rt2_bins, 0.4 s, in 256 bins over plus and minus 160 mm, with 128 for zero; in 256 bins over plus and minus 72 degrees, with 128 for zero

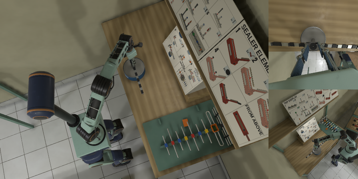R 427 390 195, 1 -1 -100, 26 -96 1, 39. Base. Camera 370 -372 1782, 0 33 -94, 94 -32 -11

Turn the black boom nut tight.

0 128 128 128 128 128 128 255 128 128 128
